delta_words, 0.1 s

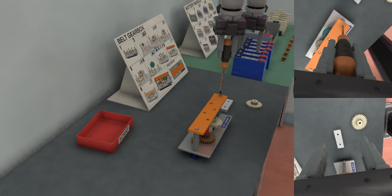R 397 460 1291, -1 100 1, 89 1 -45, 60. L 271 427 1119, 0 100 0, 100 0 -2, 30. Base. Camera 1541, 1 47 88, 100 -2 0

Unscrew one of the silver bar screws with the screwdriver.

R right 0 L up 4 ccw 10 close 9 B500500500
